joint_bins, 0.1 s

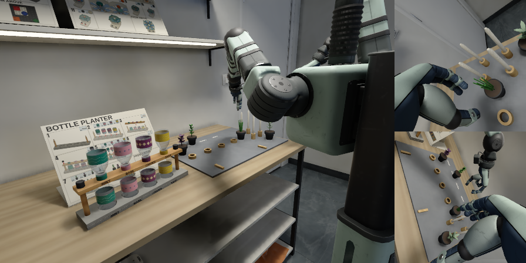R joints 170 -9 -46 121 -69 -34 -42, 389 -236 1132, 1 0 -100, 65 76 1, 81, tips 13 -10 103, 18 89 104, 3 90 105, -11 90 102. L joints 131 -5 27 74 6 -23 -24, 620 -18 1017, 0 0 -100, -81 59 0, 34, tips 12 -16 104, 20 -62 106, 5 -62 105, -9 -34 56. Torso joints 711. Base. Camera -366 576 1218, 91 -31 -28, -34 -94 -5

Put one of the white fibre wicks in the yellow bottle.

128 128 128 128 128 128 128 255 128 128 128 128 128 128 128 128 128 128 128 128 128 128 128 128 128 128 128 107 128 128 128 128 128 128 128 128 128 128 128 128 128 135 108 125
